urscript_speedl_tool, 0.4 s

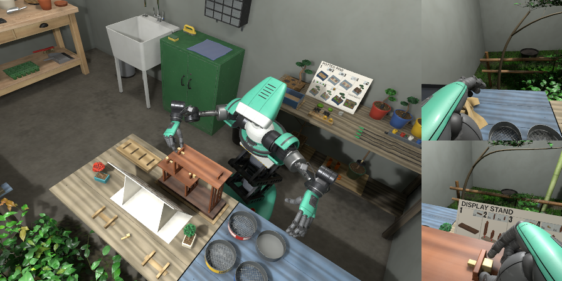R -78 990 954, 37 82 -44, -62 -13 -77, 13, tips 15 27 124, 15 66 126, 7 44 71, -10 40 65, -21 39 58. L 372 912 550, -55 83 -1, 18 14 97, 96, tips 15 31 112, 21 -124 112, 4 -124 114, -12 -125 109, -29 -121 88. Base. Camera 2112, 6 69 72, 100 -9 0

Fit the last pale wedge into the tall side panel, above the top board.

speedl(in_tool([0.010, 0.002, -0.077, 0.00, 0.00, 0.00]), a=5) # right
rq_move(221) # right
set_thumb([0.000, 0.000, 0.000]) # right
set_index([0.000, 0.000, 0.000]) # right
set_middle([0.000, -0.001, 0.002]) # right
set_ring([0.000, 0.000, 0.000]) # right
set_little([-0.001, 0.000, 0.002]) # right
speedl(in_tool([0.000, 0.000, 0.000, 0.00, 0.00, 0.00]), a=5) # left
rq_move(0) # left
set_thumb([0.000, 0.000, 0.000]) # left
set_index([0.000, 0.000, 0.000]) # left
set_middle([0.000, 0.000, 0.000]) # left
set_ring([0.000, 0.000, 0.000]) # left
set_little([0.000, 0.000, 0.000]) # left
set_base([0.000, 0.000, 0.000])
